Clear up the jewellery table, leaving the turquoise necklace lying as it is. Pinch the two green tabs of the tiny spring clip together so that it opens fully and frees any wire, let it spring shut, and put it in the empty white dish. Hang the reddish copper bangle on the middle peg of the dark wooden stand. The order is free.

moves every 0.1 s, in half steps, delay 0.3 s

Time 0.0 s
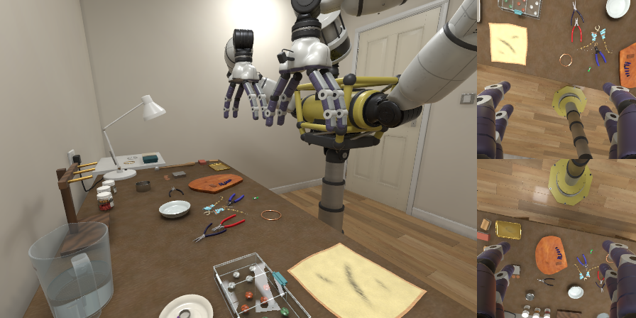C514 R507511528500600500560500420202t529383735i529616735m471616735r471384735e500447644 L550514430500600500440500580201t529617735i529383734m471383734r471617734e662421391

hold
R500494500e487522494 L500494500e502490504
R500482500e468550482 L500482500e503470510
R500468500e460558473 L499466502e504452514
R500454500e468546467 L500452500e504444514
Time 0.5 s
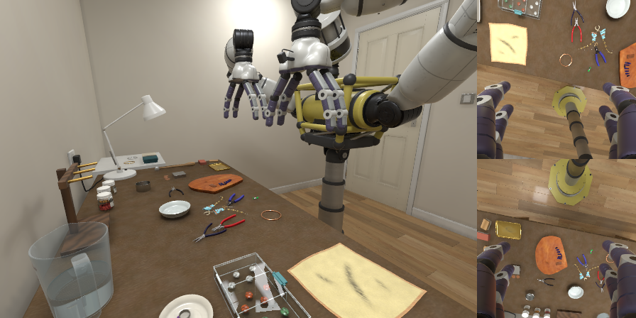C514 R507511527500600500560500420202t529383735i529616735m471616735r471384735e499448643 L551514430500600500440500580201t529617735i529383734m471383734r471617734e662420392

R500452500e479530465 L501448498e503446512
R501456498e485516468 L500454500e503450510
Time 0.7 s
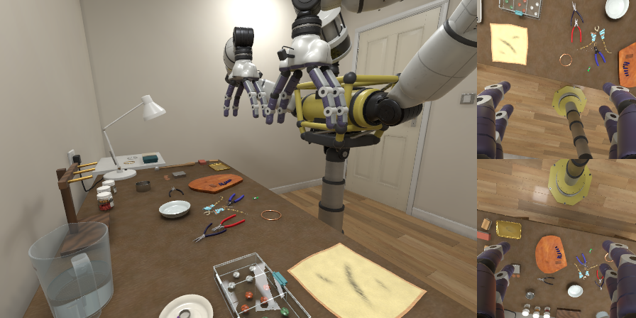C514 R507507528500600499560499420202t529383735i529616735m471616735r471384735e495455641 L550510430500600500440500580201t529617735i529383734m471383734r471617734e662415393

R500462500e489508471 L499460502e501454506
R500462500e491506473 L500460500e501454506
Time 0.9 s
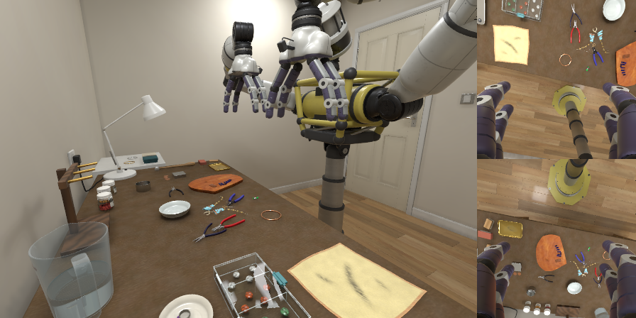C514 R507501528500600499560499420202t529383735i529616735m471616735r471384735e492458638 L551504430500600500440500580201t529617735i529383734m471383734r471617734e663409395

R500466500e493504474 L500462500e501454506
R501478498e494496482 L500476500e500458503
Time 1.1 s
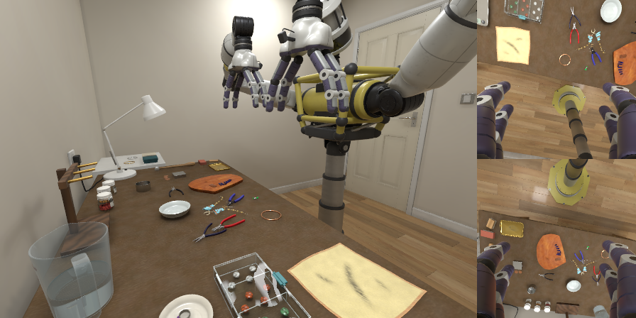C514 R507497528500600499560499420202t529383735i529616735m471616735r471384735e491459637 L550500430500600500440500580201t529617735i529383734m471383734r471617734e663407395

Re497496490 L501492498
R500500500
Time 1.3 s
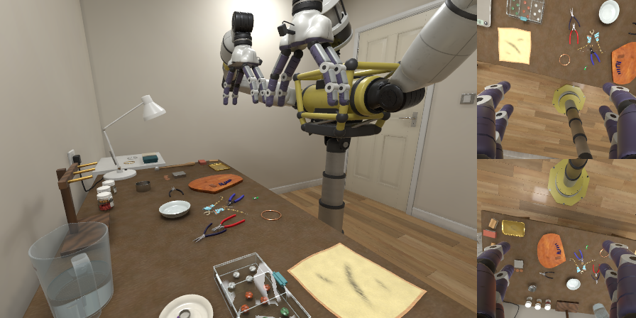C514 R507492528500600499560499420202t529383735i529616735m471616735r471384735e490459633 L550495430500600500440500580201t529617735i529383734m471383734r471617734e663399396

hold
hold
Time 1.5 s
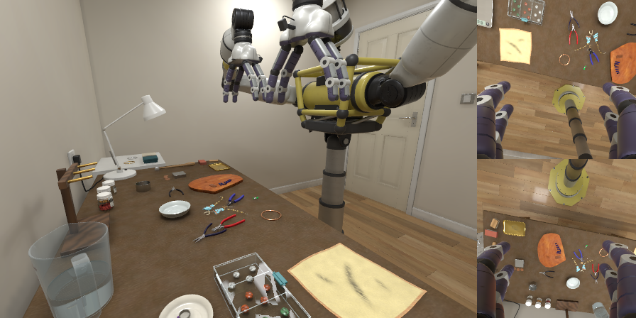C514 R507491527500600499560499420202t529383735i529616735m471616735r471384735e489459632 L550494430500600500440500580201t529617735i529383734m471383734r471617734e663397396

hold
hold
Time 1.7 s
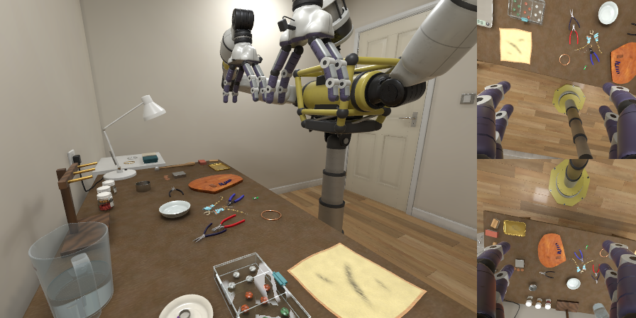C514 R507491528500600500560500420202t529383735i529616735m471616735r471384735e489459632 L551494430500600500440500580201t529617735i529383734m471383734r471617734e663396396

hold
hold
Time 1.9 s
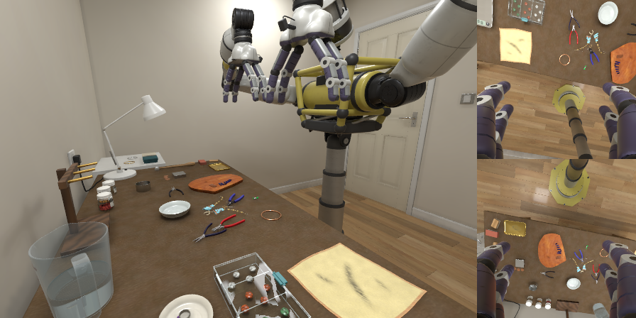C514 R507491528500600500560500420202t529383735i529616735m471616735r471384735e489459632 L551494430500600500440500580201t529617735i529383734m471383734r471617734e663396396

hold
hold
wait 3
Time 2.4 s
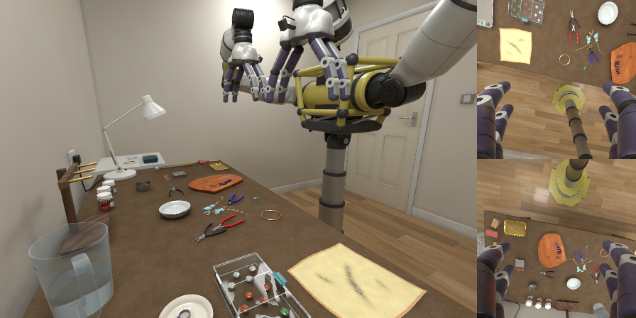C514 R507491528500600500560500420202t529383735i529616735m471616735r471384735e489459632 L551494430500600500440500580201t529617735i529383734m471383734r471617734e663396396

hold
R500470500e511454509 L511498476499510507500t500492500i500509500m500509500r500491500
R500438500e524408519 L525494449498522516500t500488500i500512500m500512500r500488500
R504418498e534388522 L539490431498526522500t500489500i500511500m500511500r500489500
R504424498e538394520 L540490427498528522500t500492500i500511500m500511500r500489500
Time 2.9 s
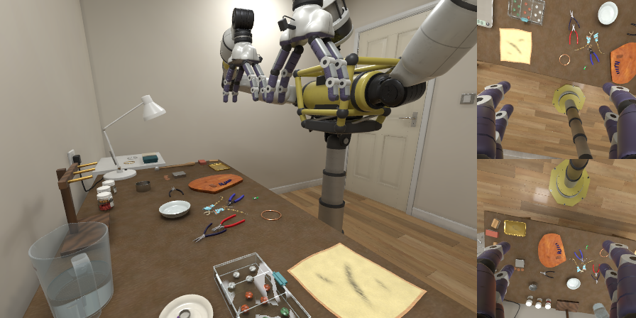C514 R507491528500600500560500420202t529383735i529616735m471616735r471384735e489459632 L551494429500600500441500580201t529617735i529383735m471383735r471617735e663396396

R497436500e536414516 L534494428497528520500t500494500i500511500m500511500r500489500
R496446502e530434514 L532494431497528520500t500495500i500511500m500511500r500489500
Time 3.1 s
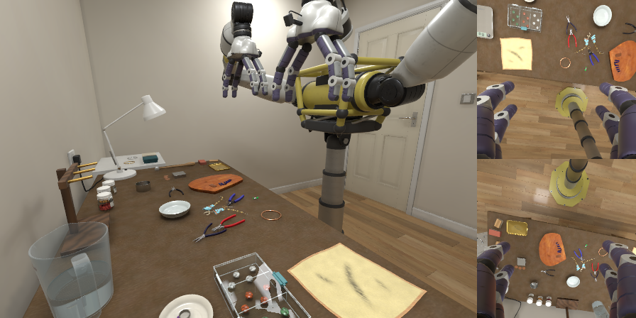C514 R507480527500600500560500420202t529383735i529616735m471616735r471384735e494443634 L555492420490599500451495587185t529605735i529395735m471395735r471605735e676406387

R499464502e519460508 L532492434495526519500t500494500i500511500m500511500r500489500
Re508484503 L532492436495522516500t500493500i500511500m500511500r500489500
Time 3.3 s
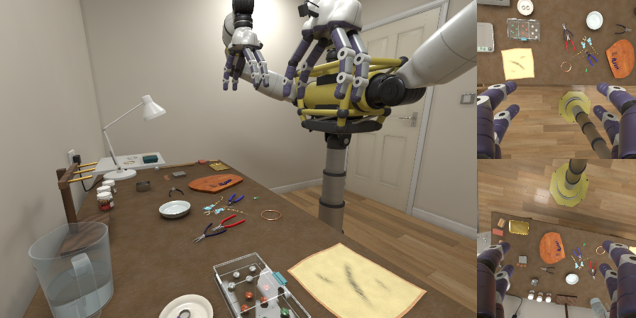C514 R507473527500600501560500420202t529383735i529616735m471616735r471384735e498433636 L558492412481598502462491592173t529601735i529402735m471402735r471598735e687419379

L527496443494520513500t500492500i500511500m500511500r500489500
L521498451496518512500t500492500i500511500m500511500r500489500
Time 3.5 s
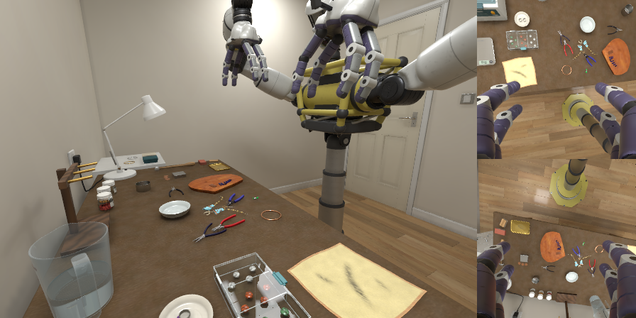C514 R507468528500600500560500420202t529383735i529616735m471616735r471384735e500428637 L561490405473596504474489596164t529598735i529408735m471408735r471592735e695434373

L522496453495516509500t500491500i500511500m500511500r500489500
L523496455494514508500t500491500i500512500m500512500r500488500
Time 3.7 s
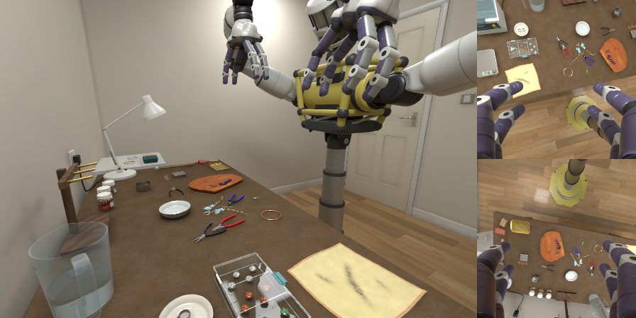C514 R507469527500600500560500420202t529383735i529616735m471616735r471384735e500428637 L564490399466594506483488598151t529592735i529415735m471415735r471585735e700451368

L521498458494514508500t500491500i500512500m500512500r500488500
L517500460497516508500t500491500i500512500m500512500r500488500
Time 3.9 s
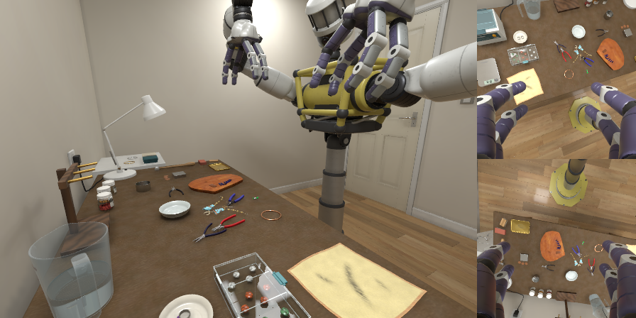C514 R507469528500600500560500420202t529383735i529616735m471616735r471384735e500428637 L566489394461592508491488599139t529587735i529422735m471422735r471578735e701466364

L517502460495516506500t500490500i500512500m500512500r500488500e472586493
L514510466493520505500t500490500i500512500m500512500r500488500e487560500
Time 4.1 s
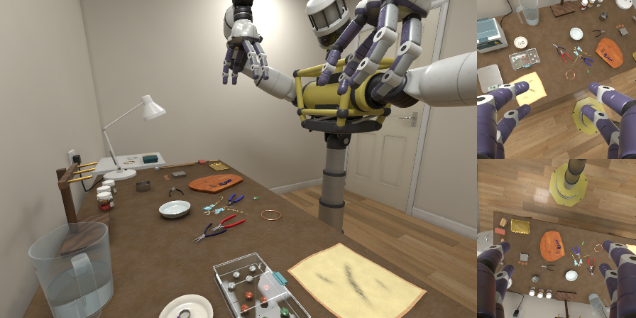C514 R507468528500600500560500420202t529383735i529616735m471616735r471384735e500428637 L568489390458590509496489599129t529582735i529428735m471428735r471572735e700474362

L511520473491526505500t500490500i500512500m500512500r500488500e492552504
L495534493486528502500t500489500i500512498m500512498r500488498e508518503
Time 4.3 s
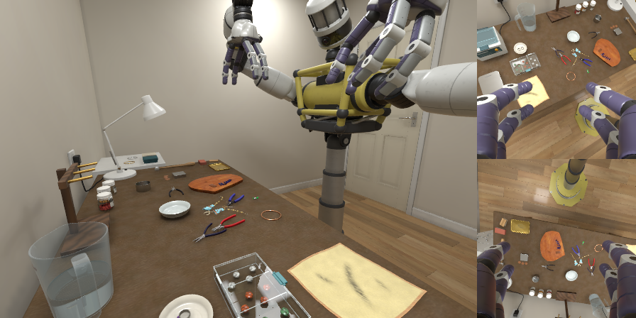C514 R507469527500600500560500420202t529383735i529616735m471616735r471384735e500428637 L569488386454588512504489599116t529577735i529435735m471435735r471565735e694492360

L477550523482528496500t500488500i500512490m500512490r500488490e517476501
L467554545483524492500t500488500i500512484m500512484r500488484
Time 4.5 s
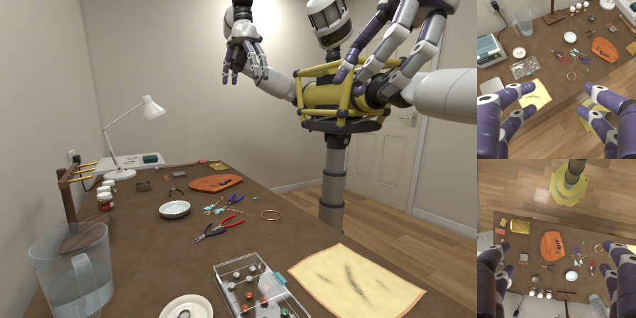C514 R507468528500600500560500420202t529383735i529616735m471616735r471384735e500428637 L571490382451586515517492598099t529568735i529444735m471444735r471556735e690506360

L462554554483520492500t500488499i500512479m500512479r500488479
L460556557483520492500t500487490i500511485m500511485r500489485
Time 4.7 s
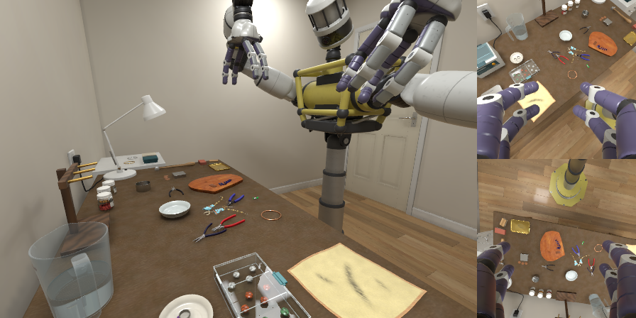C514 R507469527500600500560500420202t529383735i529616735m471616735r471384735e500428637 L568496384453587515528498596083t529561735i529452731m471452731r471547731e691505361

L465550554487518494500t500488484i500510492m500510492r500490492
L469544552490516497500t500489481i500509498m500509498r500491498
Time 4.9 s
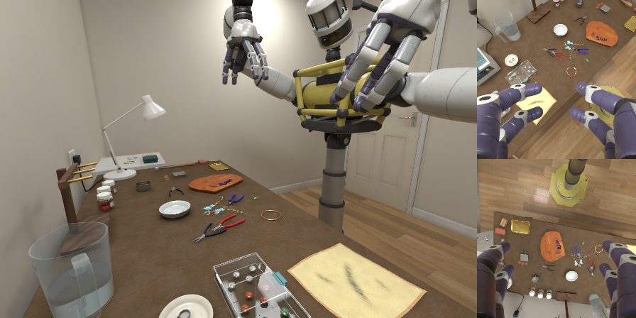C514 R507468528500600500560500420202t529383735i529616735m471616735r471384735e500428637 L565501388457589514534502594070t529555735i529459722m471459722r471541722e692501360

L469542549493516499500t500489485i500505500m500505500r500495500
L466548550491518498500t500491491i500504500m500504500r500496500e477414513
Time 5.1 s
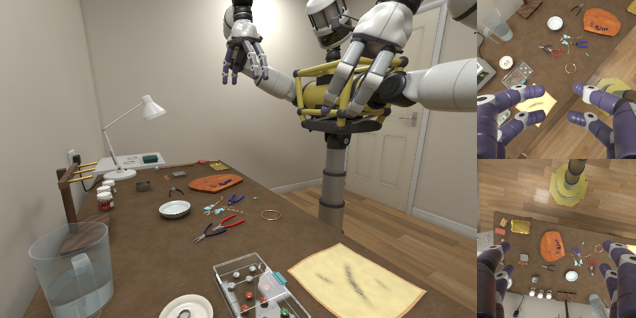C514 R507469527500600500560500420202t529383735i529616735m471616735r471384735e500428637 L560509396463592510542507590050t529543725i529467711m471467711r471532711e698476361

L464550553491520498500t500492496
L463552557491520498500t500493499
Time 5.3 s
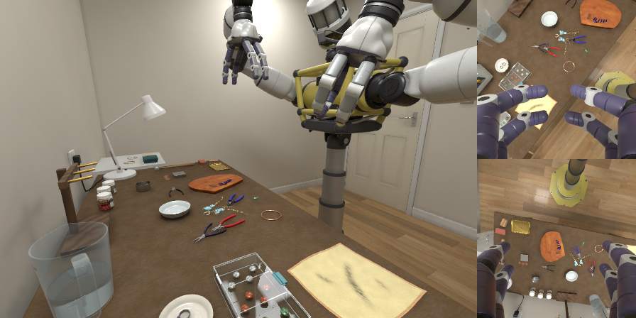C514 R507468528500600500560500420202t529383735i529616735m471616735r471384735e500428637 L558512400465593508547509588041t529538716i529471710m471471710r471528710e698468363

L463550557490520497500t500499499i500506498m500506498r500494498
L461554559490520497500t500497500i500501500m500501500r500500501
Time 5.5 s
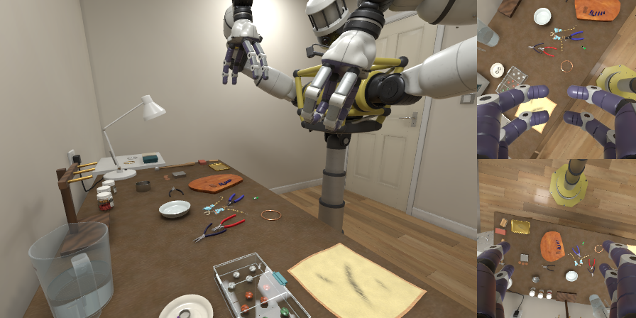C514 R507469527500600500560500420202t529383735i529616735m471616735r471384735e500428637 L554518405468595506553512584033t529532711i529473711m471473711r471527711e695454365

L458558563488522496500t500498499i500504498m500504498r500496498
L455564567487522494500t500498501i500497501m500497501r500503501
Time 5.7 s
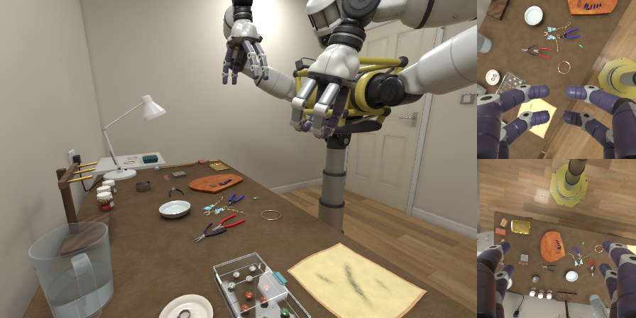C514 R507468528500600500560500420202t529383735i529616735m471616735r471384735e500428637 L549526413472596503561515578027t529528710i529475710m471475710r471525710e683436369

L451566571487524494500t500499501
L451568576487526494500
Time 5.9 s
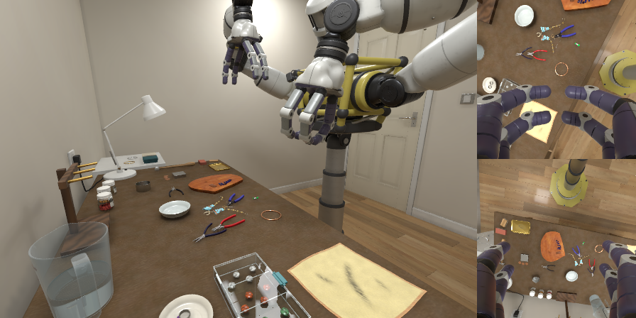C514 R507469528500600501560500420202t529383735i529616735m471616735r471384735e500428636 L546530418474597501566517574025t529527710i529477710m471477710r471524710e678431371

L452568574488526493500
L453570575488524493500
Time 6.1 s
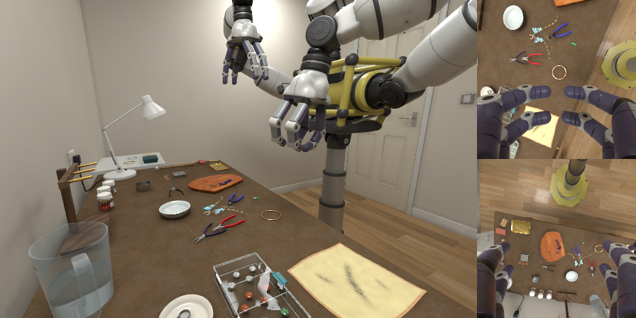C514 R507468528500600501560500420202t529383735i529616735m471616735r471384735e501428636 L539540427478598496574519564025t529526710i529475710m471475710r471525710e656417379

L451570576487524494500
L453570572487526494500e366504560
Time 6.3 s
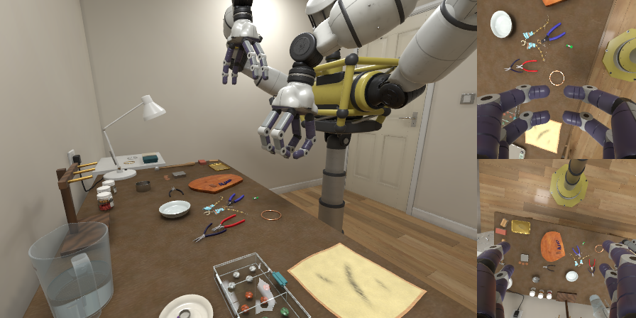C514 R507468528500600501560500420202t529383735i529616735m471616735r471384735e500428636 L535547435482598492581520556026t529526711i529474710m471474710r471526710e639412386

L463568563491522495500e390544523
L469564549494516498500e415578489
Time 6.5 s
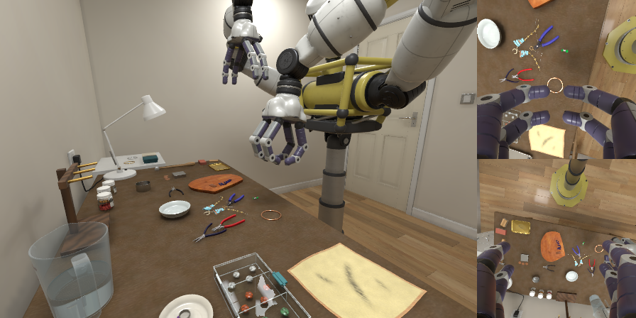C514 R507469528500600501560500420202t529383735i529616735m471616735r471384735e501428636 L529555443484598487586520547026t529526711i529474710m471474710r471526710e622409395

L475562539496514499500e430596473
L480568532496512499500e438604469
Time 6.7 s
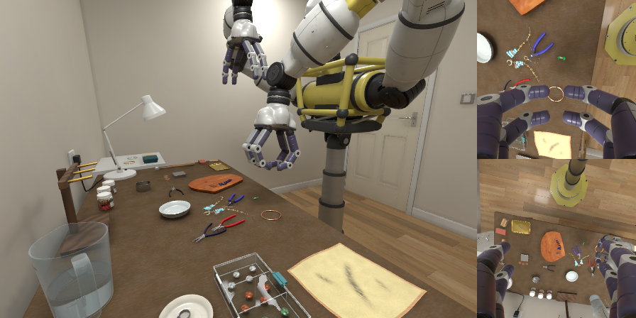C514 R507469528500600500560500420202t529383735i529616735m471616735r471384735e501428636 L525562450487598483590519539026t529526711i529474710m471474710r471526710e608412399

L483570525497508500500e449598475
L490564515499504502500e465578480
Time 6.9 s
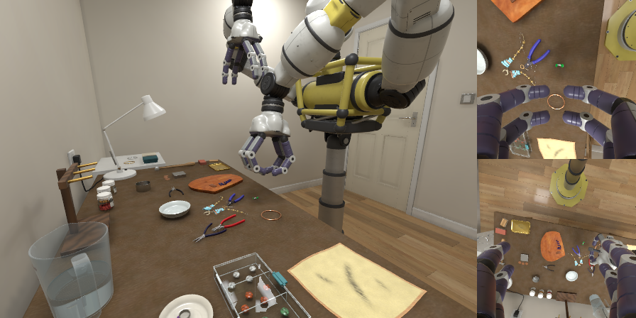C514 R507469527500600500560500420202t529383735i529616735m471616735r471384735e500428637 L522569454488597481592518534026t529526711i529474710m471474710r471526711e599422397

L497552508500502503500e480556484
L499540504e491538485
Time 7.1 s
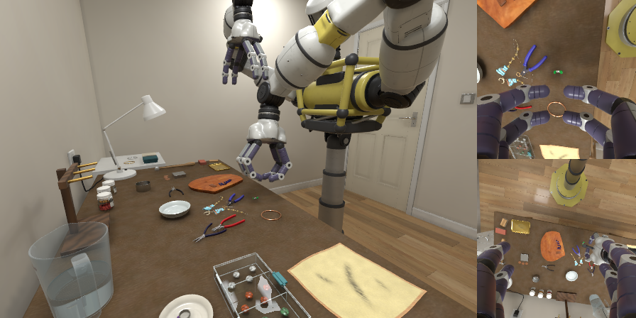C514 R507469528500600500560500420202t529383735i529616735m471616735r471384735e500428637 L520577456488597479594518530026t529526711i529474710m471474710r471526711e593433395

L502530501e496526489
L502516501
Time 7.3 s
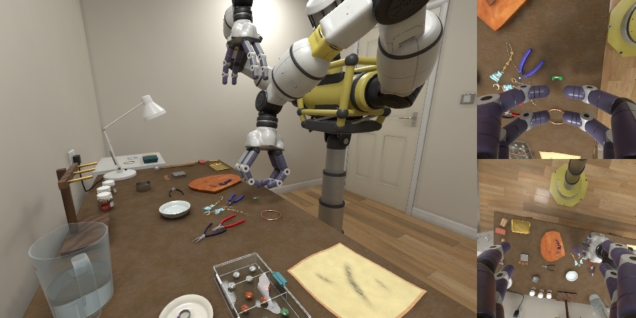C514 R507469528500600500560500420202t529383735i529616735m471616735r471384735e500428637 L520582457488597478594518530026t529526711i529474710m471474710r471526711e590439394

hold
hold
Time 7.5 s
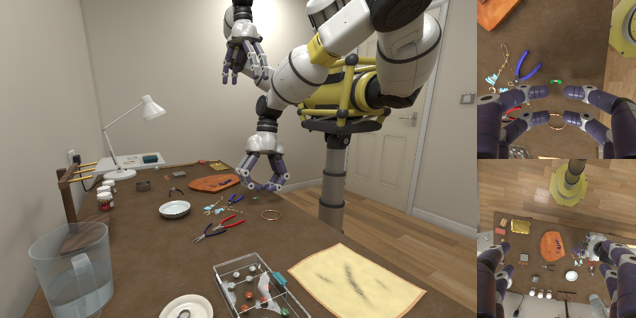C514 R507469528500600500560500420202t529383735i529616735m471616735r471384735e500428637 L520585457487597479594519530026t529526711i529474710m471474710r471526711e589441394

hold
L495510496
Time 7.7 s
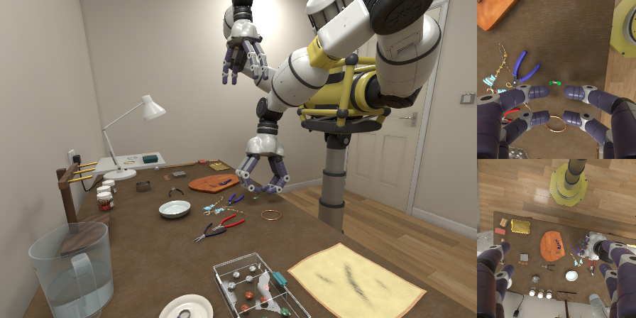C514 R507469528500600500560500420202t529383735i529616735m471616735r471384735e500428637 L520586457487597479594519530026t529526711i529474710m471474710r471526711e589442393

L491518495e494520495
L490520497e494522495
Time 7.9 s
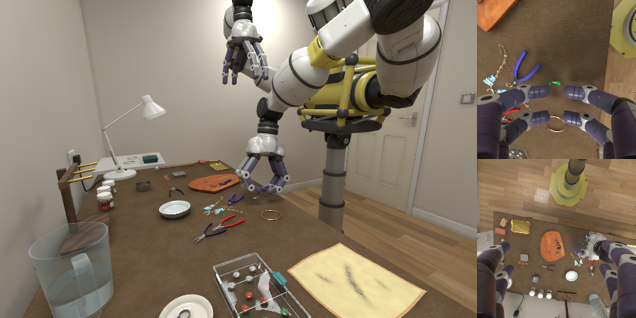C514 R507469528500600500560500420202t529383735i529616735m471616735r471384735e500428637 L520586458487597479594519530026t529526711i529474710m471474710r471526711e589442393

L492516497e495518496
L496514499e495516496
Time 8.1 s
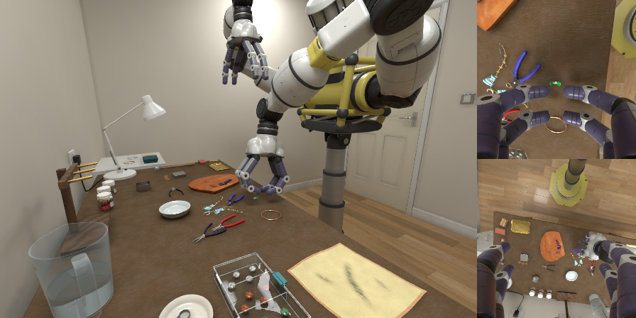C514 R507469528500600500560500420202t529383735i529616735m471616735r471384735e500428637 L519588457487597479594519530026t529526711i529474710m471474710r471526711e589443393

L499512502
L500512500
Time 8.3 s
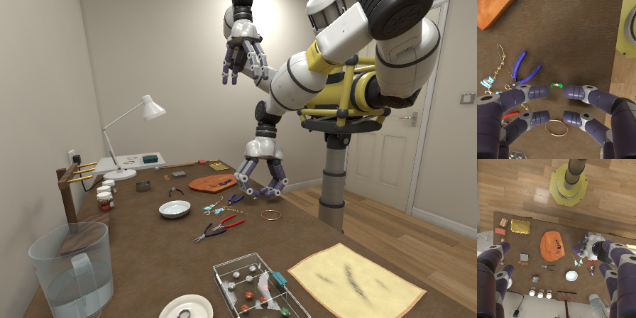C514 R507469528500600500560500420202t529383735i529616735m471616735r471384735e500428637 L518590457487597479594519530026t529526711i529474710m471474710r471526711e587446393

L500508500
L500504500
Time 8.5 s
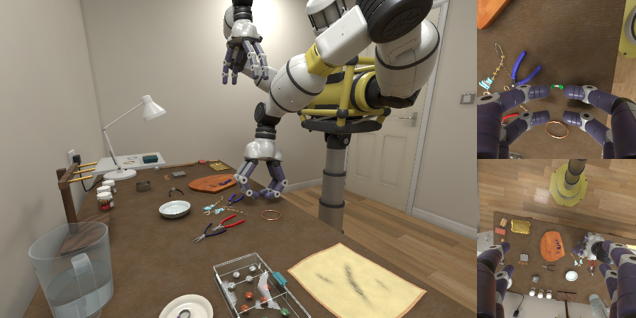C514 R507468528500600500560500420202t529383735i529616735m471616735r471384735e500428637 L518591457487597479594519530026t529526711i529474710m471474710r471526711e587447392

L500502500
L500502500
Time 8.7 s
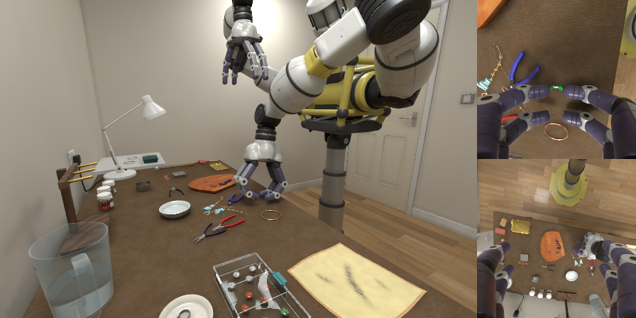C514 R507469528500600500560500420202t529383735i529616735m471616735r471384735e500428637 L518593457487597479594519530026t529526711i529474710m471474710r471526711e586448393

hold
hold
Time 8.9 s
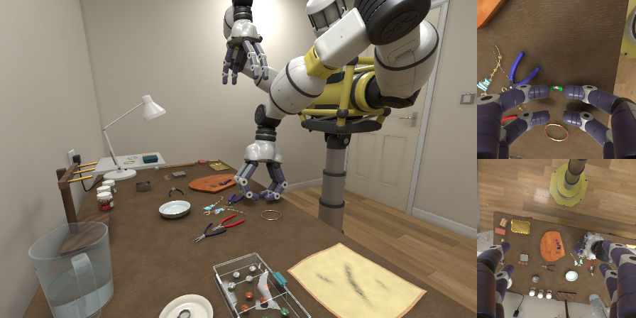C514 R507469528500600500560500420202t529383735i529616735m471616735r471384735e500428637 L518593457487597479594519529026t529526711i529474710m471474710r471526711e586448393

hold
Lt500494500i500505500m500505500r500495500
hold
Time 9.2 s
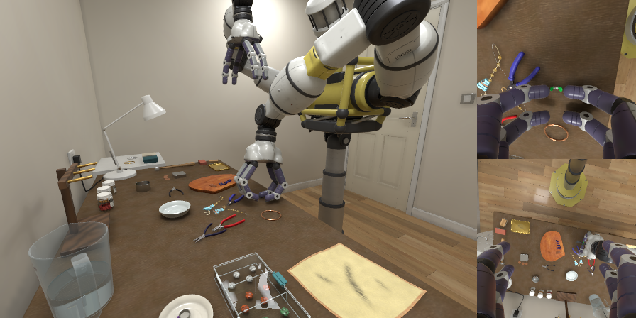C514 R507469528500600500560500420202t529383735i529616735m471616735r471384735e500428637 L518593457487597479594519530026t529526711i529474710m471474710r471526711e586448393

L500502500i500505500m500505500r500495500
Lt500501499i500501499m500501499r500499499
Lt500501499i500501499m500501499r500499499
